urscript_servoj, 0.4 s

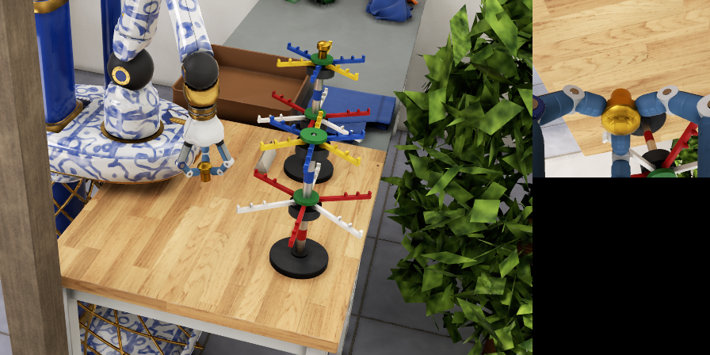R joints 2 10 -43 123 15 51 -104, 333 -216 221, 5 7 -100, 65 76 9, 28, tips 0 -23 132, 19 11 132, -18 10 132. Torso joints 588. Base. Camera 773 -1548 1132, -19 82 -55, 96 27 7
servoj([0.0397, 0.1755, -0.7493, 2.1548, 0.2661, 0.8842, -1.8142])
rq_move(206)
set_thumb([0.000, -0.023, 0.132])
set_index([0.019, 0.011, 0.132])
set_middle([-0.018, 0.010, 0.132])
set_torso([0.588])
set_base([0.000, 0.000, 0.0000])

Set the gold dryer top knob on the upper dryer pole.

servoj([-0.0328, 0.0025, -0.6701, 1.9952, 0.1361, 1.1751, -1.9849])
rq_move(232)
set_thumb([0.000, -0.016, 0.128])
set_index([0.009, 0.005, 0.126])
set_middle([-0.008, 0.006, 0.127])
